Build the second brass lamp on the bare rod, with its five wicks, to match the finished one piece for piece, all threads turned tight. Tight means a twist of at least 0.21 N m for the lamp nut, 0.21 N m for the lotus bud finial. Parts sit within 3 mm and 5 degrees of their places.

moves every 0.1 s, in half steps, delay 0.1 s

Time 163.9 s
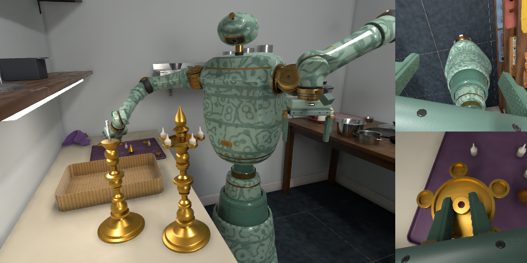C517 R381599551445571544562500578022e428532592 L582562426500600501401500511110e646481446

R524444401501460502500
R527446402500460500500
R527444402500460500500e488488468
R529444401500462500500
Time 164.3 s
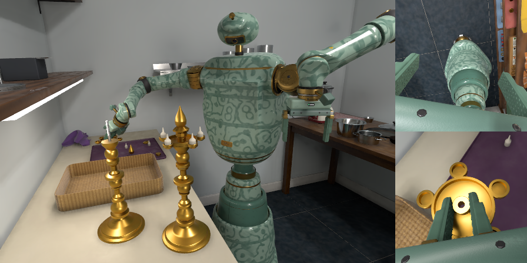C517 R387588530435571527537500593022e426531587 L582562426500600501401500511110e646481446

R529438401501462502500
R531436402500462500500
R530434405498462501500
R530434405498462501500
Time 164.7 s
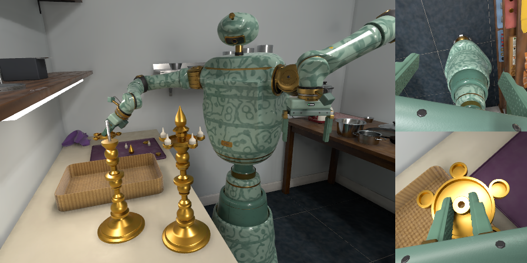C517 R392577512430571510514500599022e424529578 L582562426500600501401500511110e646481446

R533432406500464500500
R534428408500464500500
R534428410499464503500
R534428410499466503500
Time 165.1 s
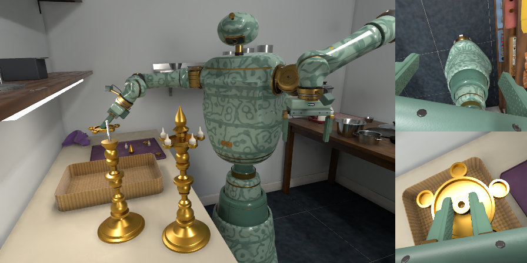C517 R399562492430571491487500599022e422525568 L582562426500600501401500511110e646481446

R536430409498466501500e499472447
R536430409498466501500
R538434409498466501500
R541438405500464500500
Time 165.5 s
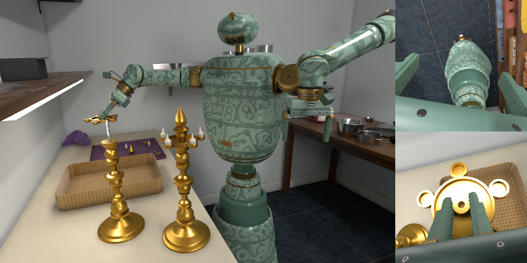C517 R407548473435571474463500593022e422520556 L582562426500600501401500511110e646480446

R542442403498464501500
R546446401498466501500
R548450401498466501500
R550454400498466501500
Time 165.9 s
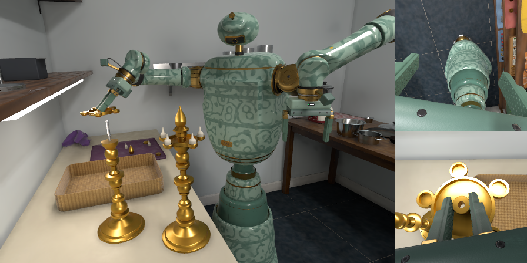C517 R417536449445571457438500578022e426516541 L582562426500600501401500511110e646480446

R552462399498468501500
R552470399498468501500
R553476397498468501500
R552482401498468501500
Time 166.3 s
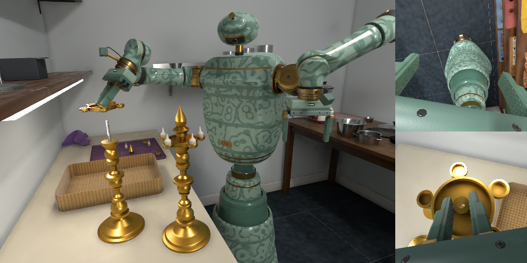C517 R427531429455572446423500564022e433515525 L582562426500600501401500511110e646480446

R545498421498474501500
R531512446496482501500
R513512473
R503504492498498501500
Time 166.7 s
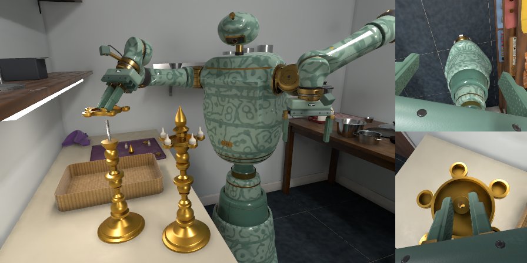C517 R434532416463571440415500552022e438517516 L582562426500600501401500511110e646480446

R501498502
hold
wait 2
R500498504
R500496504
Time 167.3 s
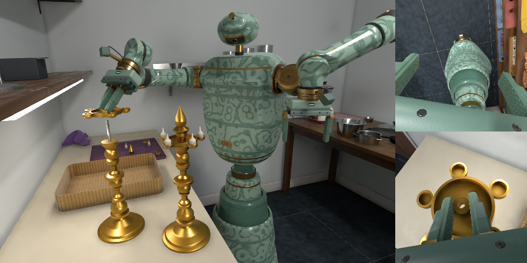C517 R434532416463571440415500552022e438517516 L582562426500600501401500511110e646481446

hold
hold
hold
R501506502
R501514504
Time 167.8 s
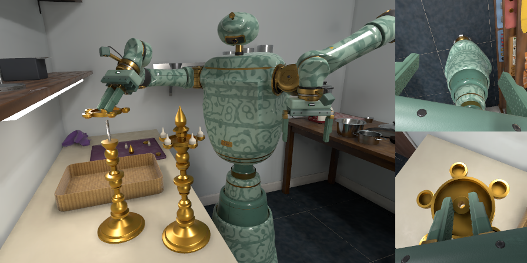C517 R433534417463571440415500552022e438517516 L582562426500600501401500511110e646481446

R501514504
R501510502
R501510502
R501508502
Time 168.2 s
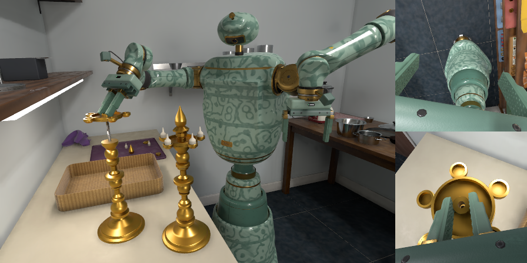C517 R433536417463571440415500552022e438519517 L582562426500600501401500511110e646481446

hold
R501498502
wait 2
R501526502
R501554502
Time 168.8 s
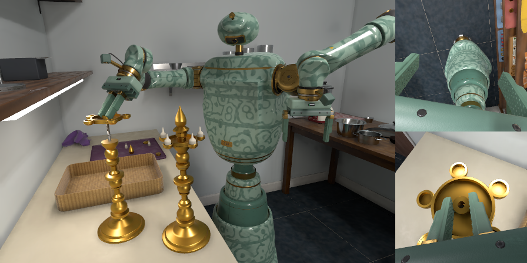C517 R433539417463571440415500552022e437521517 L582562426500600501401500511110e646480446

R501560502
R503548503
R503534503
R501532504
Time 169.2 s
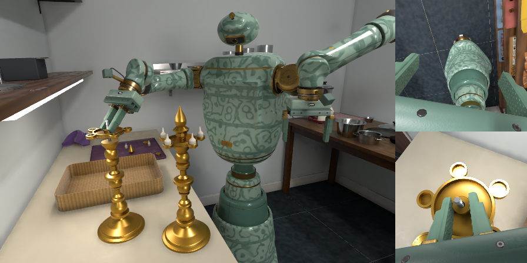C517 R434549417462570439415500552022e437527519 L582562426500600500401500511110e646480446

R500520500
R501500504
hold
hold
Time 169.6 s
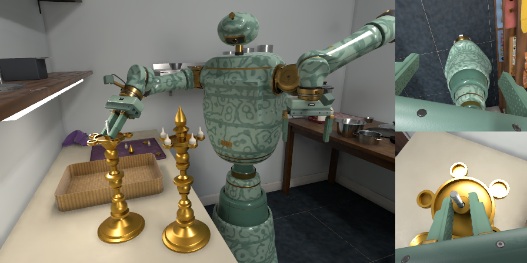C517 R434552417462570440415499552022e437528519 L582562426500600501401500511110e646481446

R501498502500500500500
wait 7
R501498502500500500514
hold
hold
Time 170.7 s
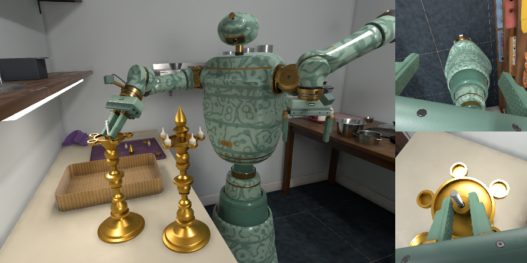C517 R434552417462570440415499552036e437528519 L582562426500600501401500511110e646481446

hold
hold
R506490511
R514472527501500497500
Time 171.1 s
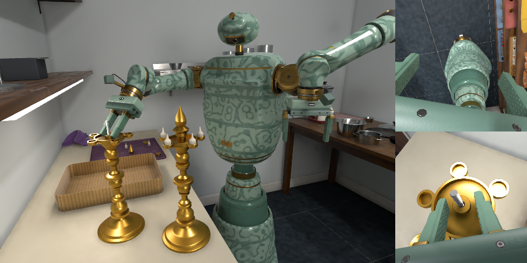C517 R434551417462570440415499552036e436527519 L582563426500600501401500511110e646481446

R523458545
R526456558500500500494
R514470576
R494496592
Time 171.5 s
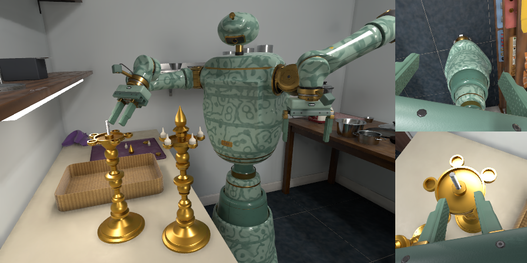C517 R438543429463570439415500552030e431524527 L582562426500600501401500511110e646481446

R472520596
R456538594
R450548588
R450554583502502499500
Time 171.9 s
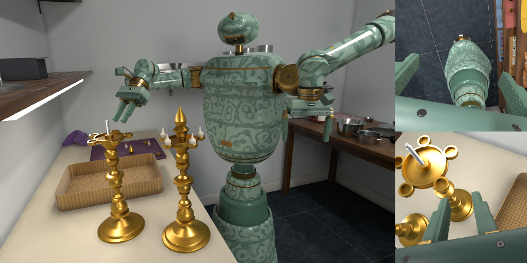C517 R430550449463570439415500552030e424528547 L582562426500600501401500511110e646481446

R452558582
R455560584
R459560584
R465562584500502500500
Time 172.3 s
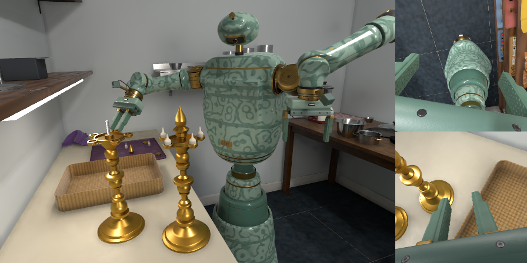C517 R421563466462571440415500553030e423534568 L582562426500600501401500511110e646481446

R472564585
R477564586
R479564585
R483566586
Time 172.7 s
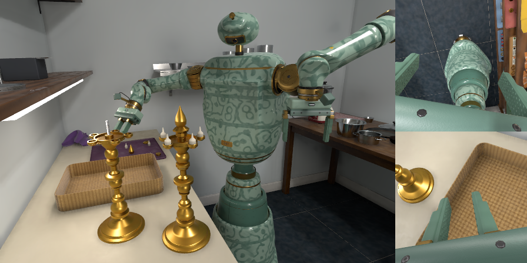C517 R415578486462570440416500554030e427534589 L582562426500600501401500511110e646481446

R490566587500502500500
R495562589
R501558594502502499500
R506554596502502499500
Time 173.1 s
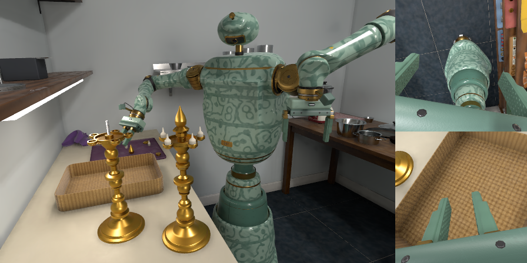C517 R414591506461571441417500555030e434529605 L582562426500600501401500511110e646481446

R512548598499502498500
R519542600499502498500
R525534600500504500500
R532530601
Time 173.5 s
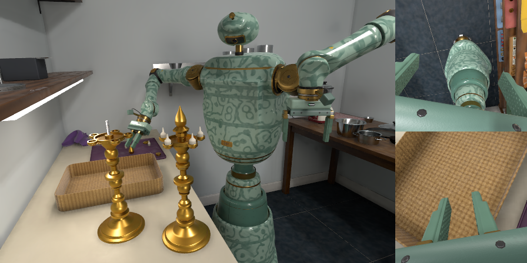C517 R418599524460570442418500557030e442519616 L582562426500600501401500511110e646481446

R534526601500502500500e547456544
R536524600500502500500e553468544
R536526600500504500500e555474543
R537532597e556486541
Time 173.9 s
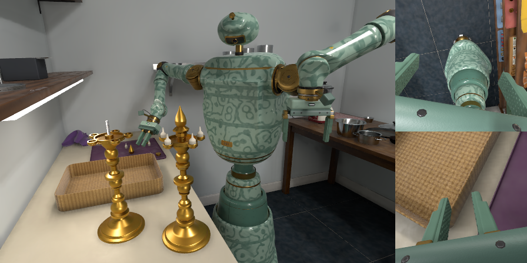C517 R425605546459570442419500559030e453511625 L582562426500600501401500511110e646481446

R532538580e544500532
R523542555502500499500e527516520
R511532530
R504514511
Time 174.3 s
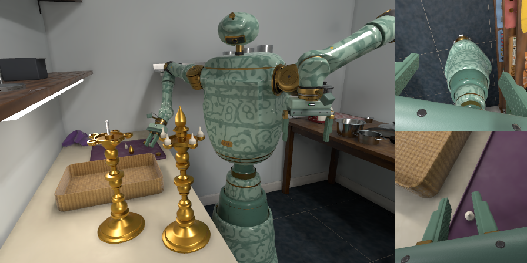C517 R431612559458571443419500559030e460513630 L582562426500600501401500511110e646481446

hold
hold
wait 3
R499500498
hold
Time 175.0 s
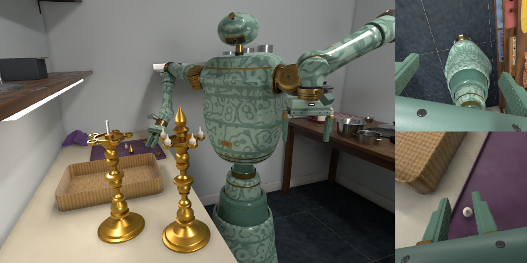C517 R431613559459571443419500559030e460514630 L582562426500600501401500511110e646480446

hold
R500502500
R500518500e484512491
R498536501e466524479
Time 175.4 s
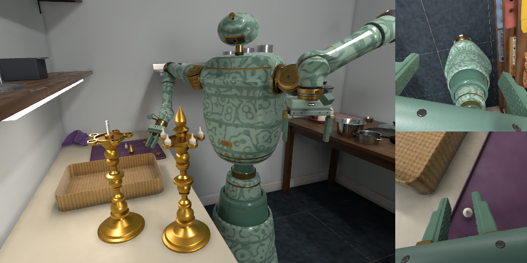C517 R431614559458571443419500559030e458515629 L582562426500600501401500511110e646480446

R496546501e454526470
R498546501500502500500e453526466
R501538502e463526471
R502526499e475518479
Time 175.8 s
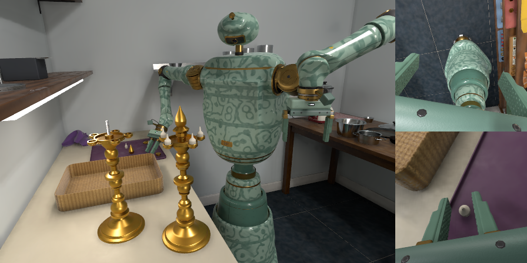C517 R430623559458571443420500559030e449520623 L582562426500600501401500511110e646480446

R500512500
hold
hold
R501498502500500500497
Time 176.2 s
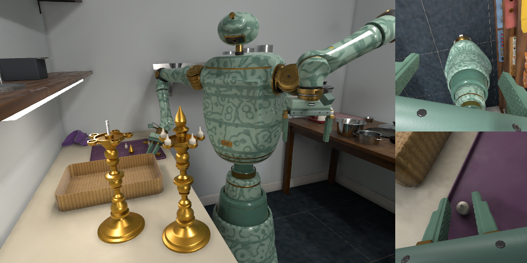C517 R430625559458571443420500560030e448521622 L582562426500600501401500511110e646480446

hold
R500500500500500500497
hold
R500500500500500500497
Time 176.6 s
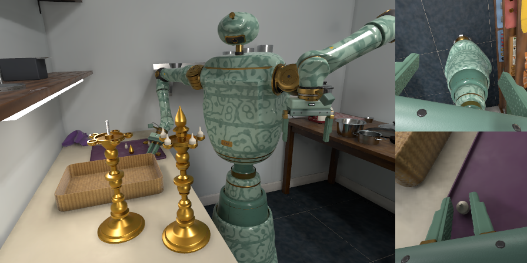C517 R430625559458571443420500560024e448521622 L582562426500600501401500511110e646480446

hold
R502500499500500500497
hold
R500498500500500500497
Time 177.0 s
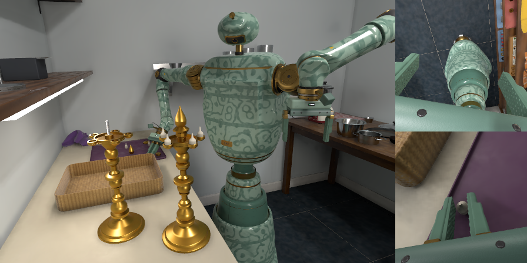C517 R430625559458571443420500560018e448522622 L582562426500600501401500511110e646480446

hold
R500500500500500500497
hold
hold
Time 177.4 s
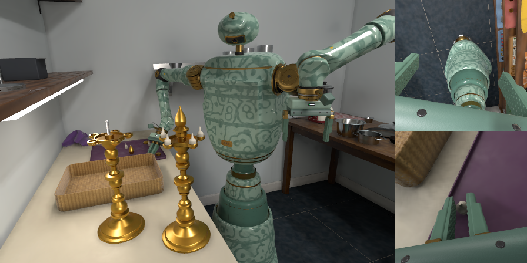C517 R430625559458571443420500560016e448522622 L582562426500600501401500511110e646480446

R500498500500500500497
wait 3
R500474500
R497448493e525460521
R489428472
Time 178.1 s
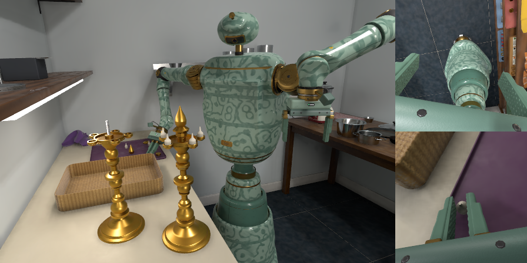C517 R430620558458571443420500560016e451517624 L582562426500600501401500511110e646480446

R479422446500502500500
R470432421498506501500
R465450408498506501500
R465462402500506500500
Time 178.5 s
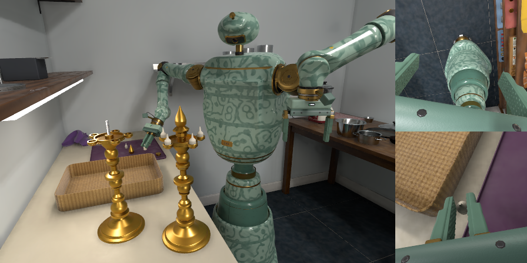C517 R423605541456571445422500563016e449514622 L582562426500600501401500511110e646480446

R466466399
R471464400
R475458400
R480452403
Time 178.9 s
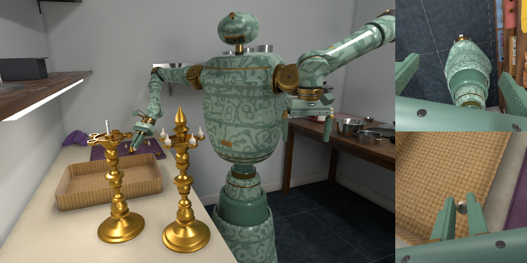C517 R418598522455571445423500563016e440522614 L582562426500600501401500511110e646480446

R483448404500498500500
R487444404500494500500
R490442405498492501500
R492438407498492501500
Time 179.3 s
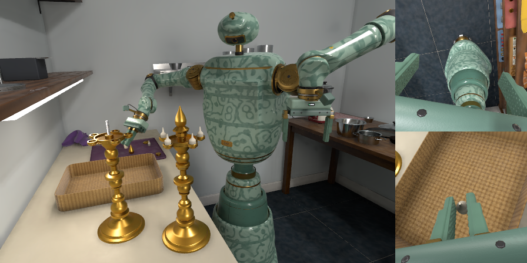C517 R414587501457571444420500560016e433531602 L582562426500600501401500511110e646480446

R493436409500492500500e466518423
R496434410501492502500e468508420
R498434409499492503500
R499434408498492501500
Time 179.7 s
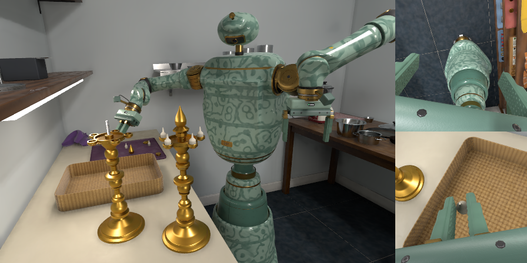C517 R413573481461571441417500555016e426533586 L582562426500600500401500511110e646480446

R499434408500492500500
R504436409500492500500
R506436408498494501500
R508438407498494501500
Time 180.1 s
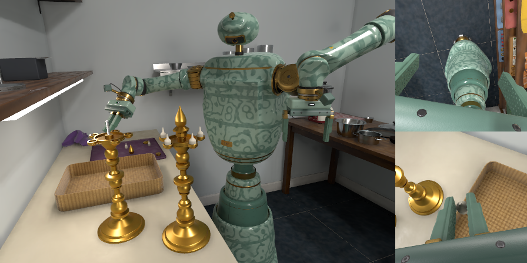C517 R414560462464571439414500551016e423532566 L582562426500600500401500511110e646480446

R509440407
R513442405500498500500
R517444404
R519448403
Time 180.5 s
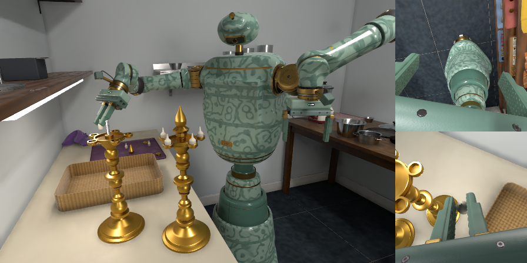C517 R416547441466571439413500549016e425527544 L582562426500600500401500511110e646480446

R521452404498502501500
R525456403498504501500
R528464399
R528486399499504503500
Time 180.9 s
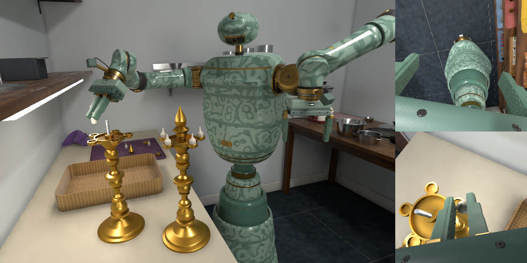C517 R422537417465571439413500550016e434520522 L582562426500600500401500511110e646480446

R526508405499506503500
R516534434
R507546467
R501534491
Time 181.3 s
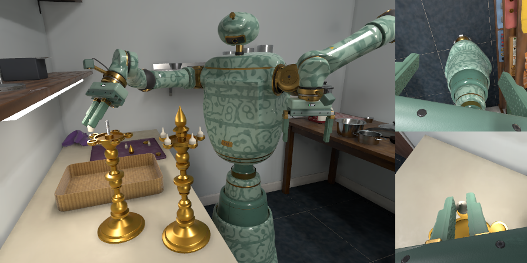C517 R426544405463571440415499552016e445521509 L582563426500600501401500511110e646480446

R498514501
hold
hold
R501510502
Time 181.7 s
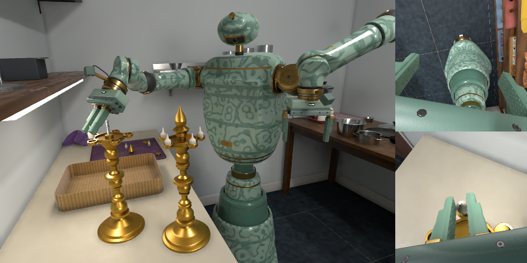C517 R426545405463571440415499552016e444522509 L582562426500600501401500511110e646480446

R499518503
R499520503
R498514501
R500508500
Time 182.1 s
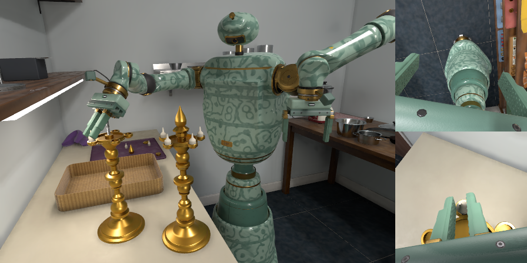C517 R425549405463571440415499552016e444524509 L582562426500600501401500511110e646480446

R501502502499500498500
hold
hold
R500500500500500500513
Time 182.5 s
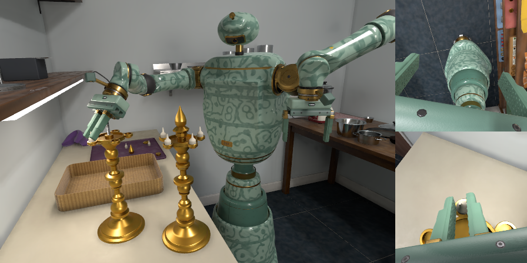C517 R425549405463571440415500552016e444524510 L582562426500600501401500511110e646480446

hold
hold
hold
R501494502
R500472500
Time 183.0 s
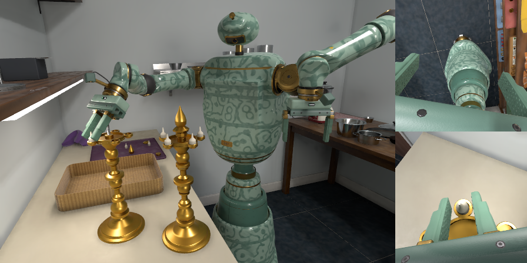C517 R425549405463571440415500552029e444524510 L582562426500600501401500511110e646480446

R498450507500502500500
R492444535500508500500
R481454569500514500500e458476548
R472478594500520500500
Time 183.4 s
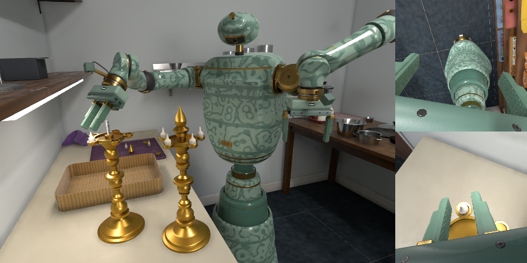C517 R424540410461571441417500555029e440519514 L582563426500600501401500511110e646480446

R468504606500524500500
R466520609502524499500
R468528608502524499500
R469532610502524499500
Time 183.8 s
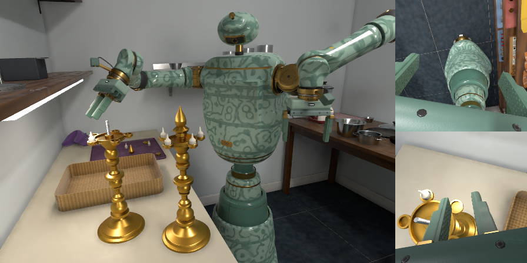C517 R418540432452570448427501568029e429521531 L582562426500600501401500511110e646480446

R469534610502522499500
R471534609502522499500
R473536609502522499500
R473536609502520499500
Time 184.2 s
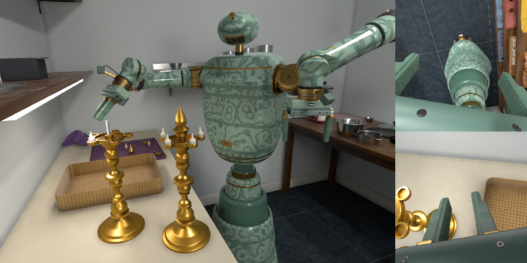C517 R412547455444570456439501579029e423524550 L582562426500600501401500511110e646480446

R475538608502520499500
R475538610502520499500
R477538609502518499500
R477538609502516499500
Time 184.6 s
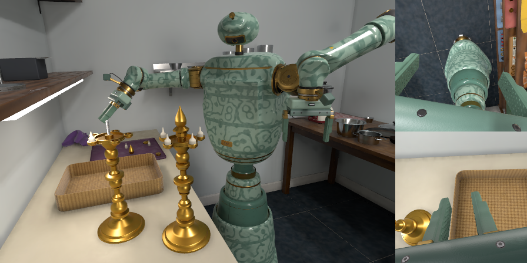C517 R406555477438570464450501587029e422526569 L582562426500600501401500511110e646480446

R479538608502516499500
R479538608502516499500
R481540608502516499500
R483540607502514499500
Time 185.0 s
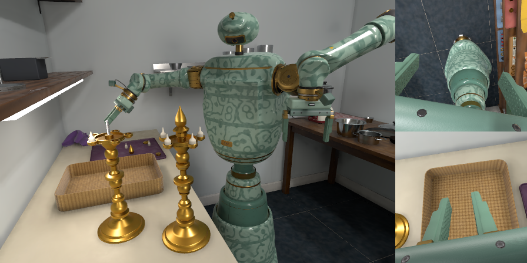C517 R401564503434570473462500592029e427527590 L582562426500600501401500511110e646480446

R482540605502514499500
R484542604500512500500
R487542606500512500500
R488544605501512497500
